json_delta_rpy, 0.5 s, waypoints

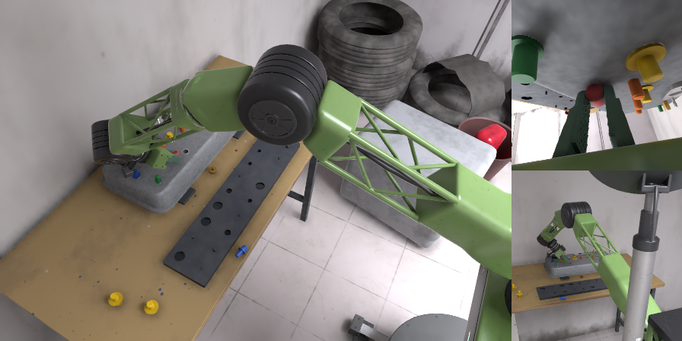R 1022 42 93, -11 -63 -76, 99 -17 0, 21. Camera 459 569 933, 31 -55 -77, -87 -49 0

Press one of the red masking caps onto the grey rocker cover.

{"arm": {"position": {"x": 2.5, "y": -0.1, "z": 18.3}, "rotation": {"roll": 3.2, "pitch": -1.0, "yaw": 0.0}, "grip": 0.00}}
